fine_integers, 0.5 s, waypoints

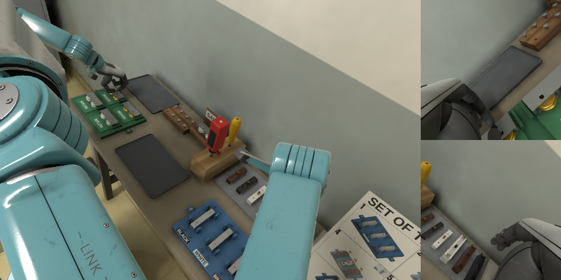R 405 -441 264, 0 0 -100, 100 0 0, 96, tips 15 -12 123, 21 106 124, 4 106 125. L 415 310 47, 1 0 -100, -100 0 -1, 1, tips 17 -34 107, 19 -55 108, 6 -44 71. Base. Camera 42 -502 706, 56 44 -71, 73 -66 17
40532,-44051,26354,22186,22205,5,9600,1504,-1202,12308,2121,10563,12425,405,10632,12533,41517,30963,4733,-22190,22209,-113,110,1745,-3351,10683,1859,-5543,10817,631,-4377,7078,0,0,0

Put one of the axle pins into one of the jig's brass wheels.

40532,-44055,26356,22186,22205,6,9600,1500,-1198,12309,2123,10560,12426,403,10630,12534,41717,30982,3445,-22155,22214,-89,0,1739,-3481,10576,1874,-5308,10698,625,-4373,7062,5,1,-1
